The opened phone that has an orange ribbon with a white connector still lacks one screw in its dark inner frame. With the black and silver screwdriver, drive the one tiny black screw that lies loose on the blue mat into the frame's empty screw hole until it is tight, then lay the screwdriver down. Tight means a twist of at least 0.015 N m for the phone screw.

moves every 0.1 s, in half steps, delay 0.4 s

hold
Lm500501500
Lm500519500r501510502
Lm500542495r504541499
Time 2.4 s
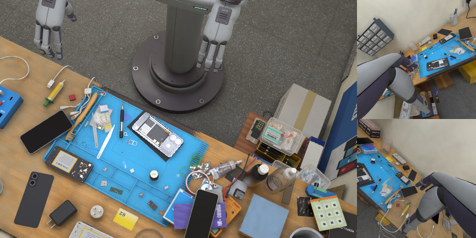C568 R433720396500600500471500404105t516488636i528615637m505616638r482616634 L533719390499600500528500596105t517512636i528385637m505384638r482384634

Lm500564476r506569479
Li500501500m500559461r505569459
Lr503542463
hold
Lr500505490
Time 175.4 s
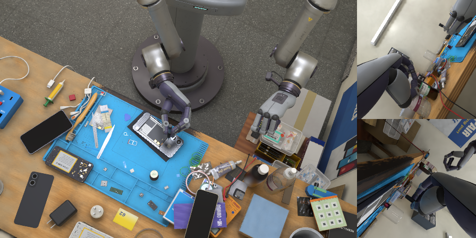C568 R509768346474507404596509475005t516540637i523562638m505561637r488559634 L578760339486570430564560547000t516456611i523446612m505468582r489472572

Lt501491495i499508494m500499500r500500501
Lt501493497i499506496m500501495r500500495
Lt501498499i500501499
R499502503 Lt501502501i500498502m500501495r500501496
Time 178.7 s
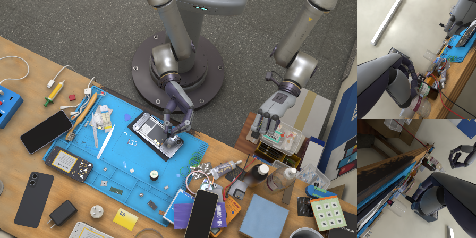C568 R509769346461506408592509462005t514539637i523561638m506561637r488558634 L578760339486570430564560547000t516456611i523446612m506468582r489471572

R501492497503500496500 Lt502491495i500508494m500500499r500500499
Lt501495497i500504497m500501495r500500495
Lt501500500i500499500m500501495r500500495
R500500500t504534484m500492496r500495498 Lt500502501i500498501m500501495
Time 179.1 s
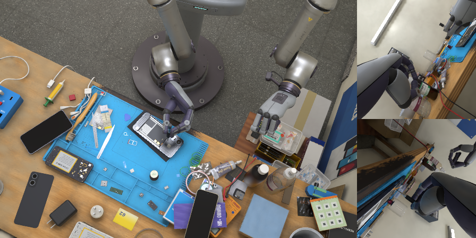C568 R509768346461507408592509462005t515539637i523561638m506561637r488558634 L578760339486570430564560547000t516458612i523445613m505468584r489472574

Li500498501m500500501r500500501
Lm500499504r500500504
Lt501498499i500502499m500499507r500500506
Lt501493496i499506496m500499504r500500503
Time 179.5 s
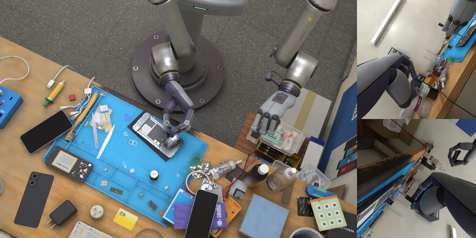C568 R509768345461509408592508462005t515539637i523561638m505561637r488558634 L578760339486570430564560547000t516456611i523446611m506468582r489472572

Lt502491495i500508495m500500499r500500499
Lt501495497i500504497m500501495r500500495
R500500500499500498500 Lt501500500i500500501m500501495r500500495
R500502500501500497500 Lt500502501i500498502m500501495
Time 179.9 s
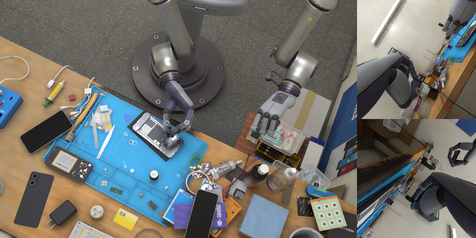C568 R509768345461509408592508462005t516540637i523562638m505561637r488558634 L578760339486570430564560547000t516457612i523445612m505468585r489472576

Li500498501m500499500r500500501
R499502498 Lm500499504r500500504
Li500500499m500499507r500500506
Lt501495497i500504497
Lt502492495i500507494m500500501r500499500
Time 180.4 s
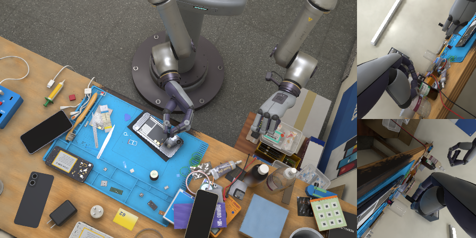C568 R509768345461509408592507462005t516540637i523562638m505561637r488558634 L578760339486570430564560547000t516457611i523446612m506468581r489472571

Lt502492495i500507495m500500496r500500496
Lt501496498i500503498m500501495r500500495
Lt500500501i500499501m500501495r500501496
Rt505534485 Lt500503501i500498502m500501495r500501497
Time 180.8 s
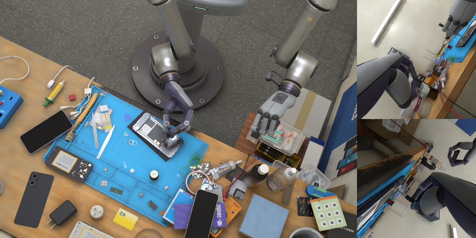C568 R509768345461510408592507462005t516540637i523562638m506561637r488558634 L578760339486570430564560547000t516458612i524444612m506468585r489472576

Li500498501m500500501r500500501
R501498502 Lm500499505r500499504
Lt501497499i500502499m500499507r500499506
R500500500 Lt502493497i500506496m500499504r500500503
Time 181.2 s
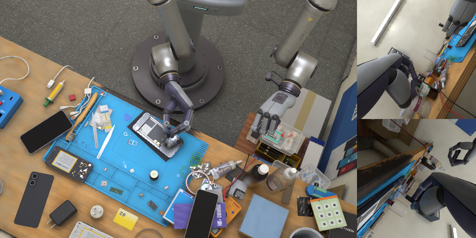C568 R509768345461510408592507462005t516540637i523562638m506561637r488558634 L578760339486570430564560547000t516456611i523445612m506468581r489472571

R500502500 Lt502490496i499508495m500500499r500500499
R500504500 Lt501493497m500501495r500500495
R500504500 Lt501498499i500502499m500501495
R500504500 Lt500502500i500498501m500501495r500501496
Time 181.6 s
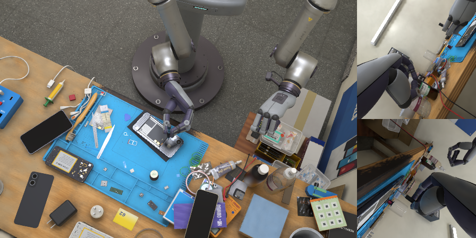C568 R509768345461510408592507462005t516539637i523562638m505561637r488558634 L578760339486570430564560547000t516457611i523445612m506468585r489471575

Lt500503501m500500499r500500499
Lm500499503r500500503
Lt501500500m500499506r500499506
Lt501495497i500504497m500499506
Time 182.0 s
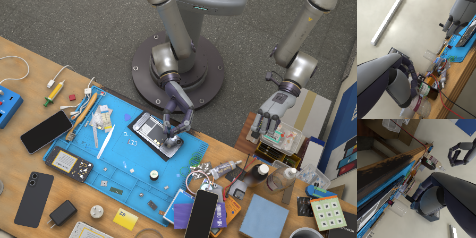C568 R509768345461510408592507462005t516539637i523561638m505561637r488558634 L578760339486570430564560547000t516456611i523446612m505468582r489471572

Lt502491495i500508495m500500501r500500501
R500504500500502500500 Lt501491496i499508495m500500497r500500497
R500504500500506500500 Lt501495498i500504498m500501495r500501495
R503504501502508499500 Lt501500500i500499500m500501495
R503504501502510499500 Lt500502501i500498501m500500496r500501497
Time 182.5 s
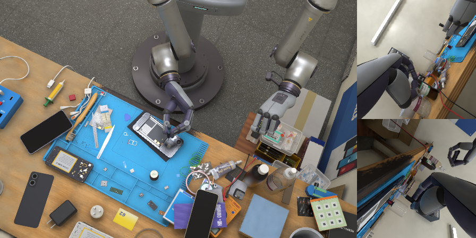C568 R509768345461509408592507462005t516539637i523561638m505561637r488558634 L578760339486570430564560547000t517458612i524444613m506468584r489471575

R503504501500510500500 Li500498501m500499501r500499501
Rt505534484i498478490m500493497 Lt500501500m500499505r500499504
R500504500500504500500 Lt501498498i500502498m500499507r500499506
Lt501493496i499506495m500500504r500500503
